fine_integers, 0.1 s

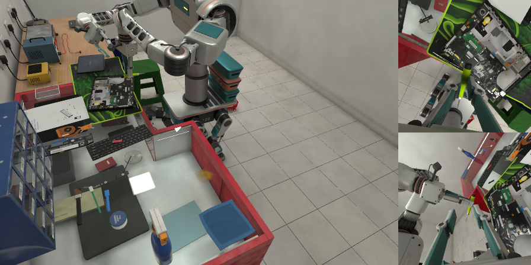R 556 30 1023, -28 92 -27, 66 -3 -75, 43. L 499 176 952, 8 -6 -100, 30 -95 8, 14. Camera 671 1339 1595, -33 -65 -68, -90 43 3
55647,3048,102313,-16434,-8597,-2673,4291,49854,17558,95159,30305,4748,1022,1419

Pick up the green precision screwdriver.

55243,4188,99713,-16336,-7223,-1708,4290,54409,14552,98159,30971,3344,3500,921
